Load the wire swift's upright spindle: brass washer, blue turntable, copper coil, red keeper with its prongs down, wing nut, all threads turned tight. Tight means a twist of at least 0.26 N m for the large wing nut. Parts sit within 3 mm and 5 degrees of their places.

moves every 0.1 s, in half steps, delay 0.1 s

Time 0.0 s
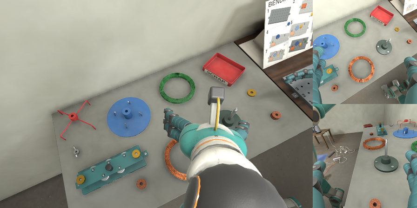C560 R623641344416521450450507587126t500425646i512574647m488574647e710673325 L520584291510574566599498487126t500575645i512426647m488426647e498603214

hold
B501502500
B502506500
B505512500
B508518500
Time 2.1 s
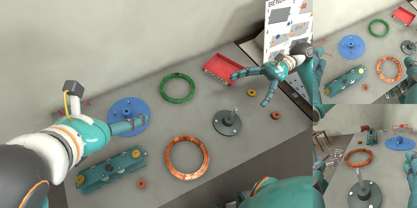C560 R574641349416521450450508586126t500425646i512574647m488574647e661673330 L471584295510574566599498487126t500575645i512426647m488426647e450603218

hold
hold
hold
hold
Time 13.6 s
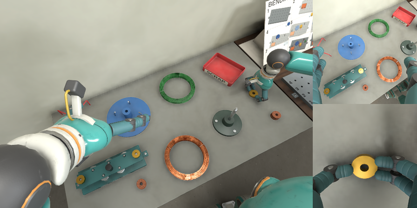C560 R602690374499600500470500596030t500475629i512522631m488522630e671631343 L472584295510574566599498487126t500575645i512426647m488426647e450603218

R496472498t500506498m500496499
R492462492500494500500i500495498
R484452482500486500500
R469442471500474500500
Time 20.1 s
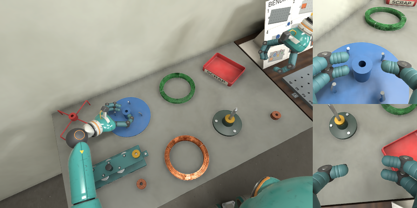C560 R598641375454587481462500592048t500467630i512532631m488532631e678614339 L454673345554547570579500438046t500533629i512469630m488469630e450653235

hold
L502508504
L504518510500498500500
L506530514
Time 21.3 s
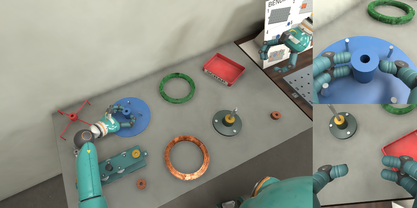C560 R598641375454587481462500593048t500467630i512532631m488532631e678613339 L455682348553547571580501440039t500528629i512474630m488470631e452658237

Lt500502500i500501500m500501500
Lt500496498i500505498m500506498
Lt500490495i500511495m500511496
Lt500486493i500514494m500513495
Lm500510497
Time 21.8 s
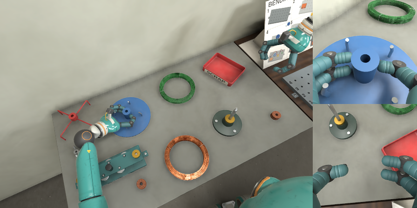C560 R598641375454587481462500593048t500467630i512532631m488532631e678613339 L455683348553547571580501440033t500525629i512476630m488473629e453658237

Lt500486494i500514495m500507499
hold
L500500500t500486493
Li500514494
hold
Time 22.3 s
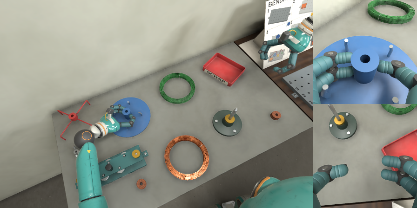C560 R598641375454587481462500593048t500467630i512532631m488532631e678613339 L455683348553547571580500440030t500524629i512477630m488476628e452658237

hold
L500490500
L502478500
L516456500502502500500
L534436497502504500500
L562430493500506500500
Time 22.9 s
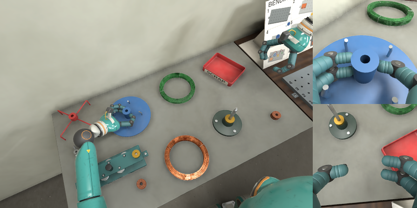C560 R597641375454587481462500593048t500467630i512532631m488532631e678613339 L456679348553547571580500440030t500524629i512477630m488476628e452657236

L586436492500510500500
L602444490500512500500
L606452490500512500500
L608454490502512500500
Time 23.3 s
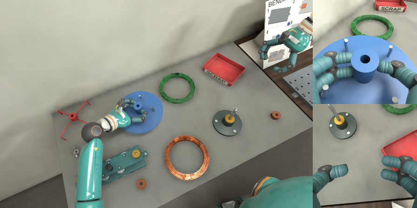C560 R598641375454587481462500593048t500467630i512532631m488532631e678613339 L473667346557547567576500435030t500524629i512477630m488476628e450651234

L610456490502512500500t500485492m500506500
L610454488500514500500e494478522
L608456488500514500500e495476528
L606456490500512500500e497478536
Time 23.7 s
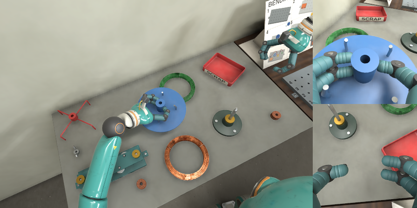C560 R598641375454587481462500593048t500467630i512532631m488532631e678614339 L497658344563547561569501428030t500524629i512477630m488476629e448647236

L608456490500512498500e501482544
L608456490500512498500
L610456490500514500500
L608456490500514500500
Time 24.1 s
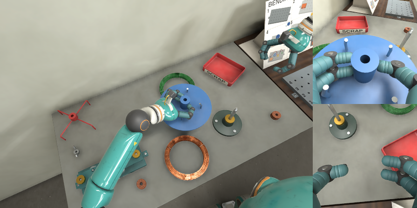C560 R598641375454587481462500593048t500467630i512532631m488532631e678614339 L521649342569547556563500422030t500524629i512476630m488476629e448643245

L608456490500512500500
L608456490500512500500
L608458490500512500500
L600470490500512500500
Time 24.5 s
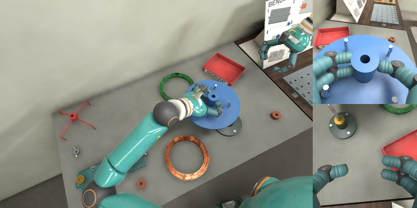C560 R598641375454587481462500593048t500467630i512532631m488532631e678614339 L545641340574547549555500416030t500524629i512476630m488476629e453642262

L588488490502510500500
L564514493502508500500
L542532493
L518534496500502500500
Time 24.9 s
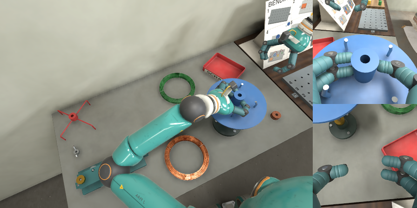C560 R598641375454587481462500593048t500467630i512532631m488532631e678614339 L564639338577547543549500413030t500524629i512476630m488476629e461643277

L504524498
L498512500
hold
Lt500485491i500515493
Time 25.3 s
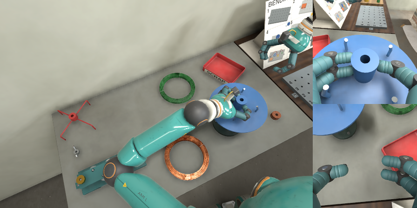C560 R598641375454587481462500593048t500467630i512532631m488532631e678614339 L566646338578547542548500412030t500524629i512476630m488476629e462647277

hold
hold
L500502498496500502500
L500510496494500504500
L500516496496500504500
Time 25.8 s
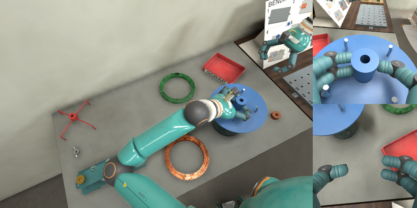C560 R598641375454587481462500593048t500467630i512532631m488532631e678614339 L567647338577548542548499412030t500524629i512477630m488476629e462647277

L500520498
L500524498
L500526498
L500534498
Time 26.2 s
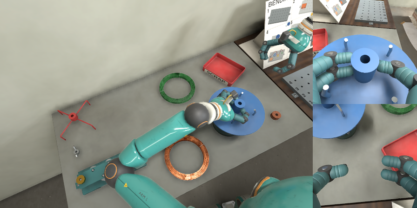C560 R598641375454587481462500593048t500467630i512532631m488532631e678614339 L567652338576550541548499412030t500524629i512477630m488476629e463649277

L498546500
L498552500
L500552498
L498546498
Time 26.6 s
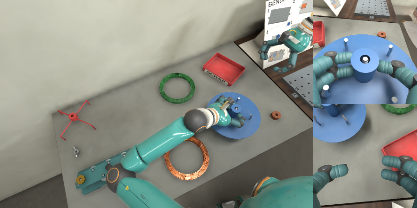C560 R598641375454587481462500593048t500467630i512532631m488532631e678614339 L567663338576550541548499412030t500524629i512477630m488476630e463654273

L498536500
L498524500e500506494
L498514498e498502496
L498504498e498500498
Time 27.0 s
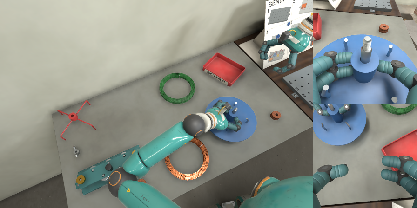C560 R598641375454587481462500593048t500467630i512532631m488532631e678614339 L567670338576550541548499412030t500524629i512477630m488476630e463659271

Le500498500
hold
hold
L500502500500498500500t500488493i500512495m500504500
Lt500496498i500504499m500502500
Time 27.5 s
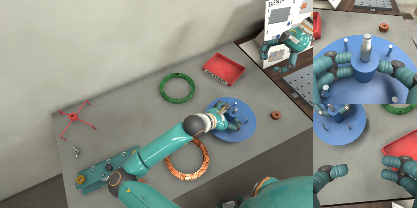C560 R598641375454587481462500593048t500467630i512532631m488532631e678614339 L566671338576550541548499412030t500524629i512477630m488476630e463659270

Lt500501500i500499500m500499500
L500502500498498500500t500502500i500498500m500498500
Lt500503500i500497500m500496500
R500498500 L500500498t500504500i500496500m500495500
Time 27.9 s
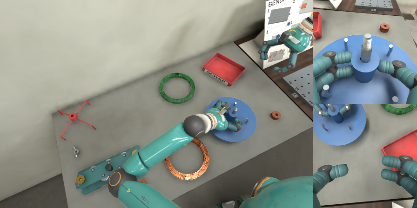C560 R598641375454587481462500593048t500467630i512532631m488532631e678614339 L566671338576550542549499413034t500526629i512475631m488475630e464659270

R498490500 L500490498t500507501i500494500m500493501
R494482496 L498478500t500505500i500496500
R480480484500504498500 L494460500m500498501
R461486471500510496500t500504500i500496500m500496500e492486502 L488444500500498500500
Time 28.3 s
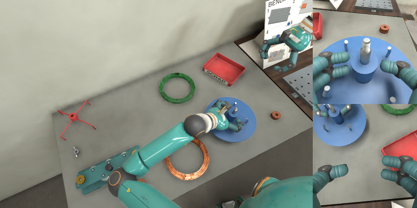C560 R597639375454587481462500593048t500467630i512532631m488532631e677613340 L566669338576550542549499413046t500532630i512470631m488469631e463658271

R439502453502514494500t500501500i500499499m500498499e484484506 L464438501498492502500m500501500
R425520442502518492500t500503499i500497499m500497499 L434442499496486502500t500498500i500501500m500502500
R417532436500520492500i500499500m500499500 L406462498494480502500i500502499
R412538434500520492500t500504499i500498500m500498500 L388486499492476504500i500501500
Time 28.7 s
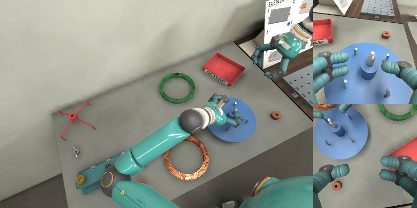C560 R585639366456589486472501596044t500469630i512530630m488529630e674611341 L558656338573551546554498416046t500532629i512469631m488469631e458649269

R412540434502520492500t500502500i500498500 L382500501490474504500
R412542434500520492500t500502500 L380504501492474504500e462444411
R412540434500520492500t500500501 L380506499492474504500
R412540432500520492500e414496520 L380508499492474504500
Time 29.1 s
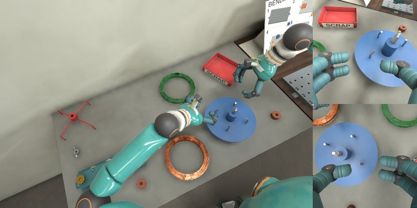C560 R567648352460592493486502599039t500472629i512528631m488527630e662612346 L533655337562556555569495428044t500531629i512470631m488470631e449638251

R414540432502520492500e406492514 L380508499492474504500
R414540434502522492500 L380506501492474504500
R412536434502522492500 L380504501492474504500
R414544434500520492500 L380512499490474502500
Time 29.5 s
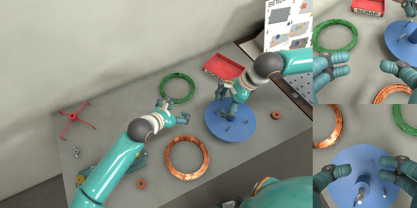C560 R548656337466594499501502600039t500472630i512528630m488527630e641611349 L507656337549561563582494443043t500531629i512470631m488470631e445625234

R417542438500520494500 L380508499492474504500
R425546442500518494500 L382508499492474504500
R439548451502514494500e415510478 L382506499490472504500e512442482
R453550465502512496500e436512479 L380506501490472504500e512450490
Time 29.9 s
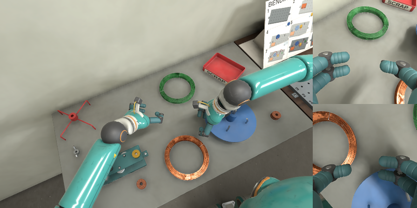C560 R530666324472596503516501599039t500472630i512528630m488527630e618613346 L481658337535566566591492460043t500531629i512470631m488470631e447613225

R467552477500508498500 L380506501492474506500e508470496
R482554486 L380508501492474506500
R492542494500502500500 L380506501492474504500
R498528498 L382508501492474504500
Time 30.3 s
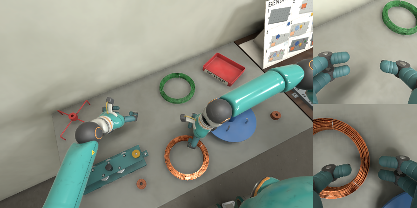C560 R523678318474596505522500598039t500472630i512528630m488527630e607618343 L455659337519571567598493479043t500531629i512470631m488470631e448608224

R500512500 L382508501492474506500
R500504500 L382508501492472506500
L382506503490472504500
L382506503490474504500
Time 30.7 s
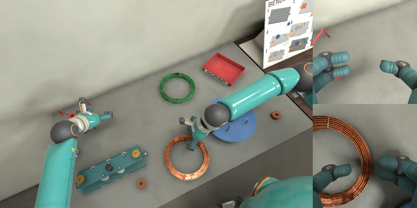C560 R523681318474597506523500597039t500472630i512528630m488527630e606620343 L428661337504575566600495499043t500531629i512470631m488470631e446616227

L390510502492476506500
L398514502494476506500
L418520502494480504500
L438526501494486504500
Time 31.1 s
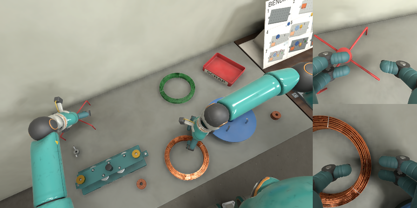C560 R522682318474597506523500597039t500472630i512528630m488527630e606620343 L404663337491579561598498517043t500531629i512470631m488470631e445625236

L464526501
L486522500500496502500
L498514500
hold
